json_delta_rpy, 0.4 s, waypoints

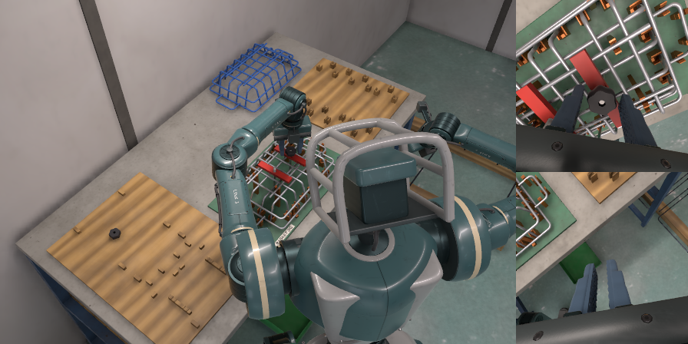R 457 -299 184, 48 13 -87, 25 -97 0, 14. L 576 17 125, 0 0 -100, -4 -100 0, 44. Base. Camera -456 284 1290, 64 -10 -77, -19 -98 -3

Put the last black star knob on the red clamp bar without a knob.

{"right": {"position": {"x": 0.0, "y": 0.0, "z": 0.1}}, "left": {"position": {"x": -12.0, "y": 51.6, "z": 31.5}, "rotation": {"roll": 0.2, "pitch": 0.1, "yaw": 8.7}}}
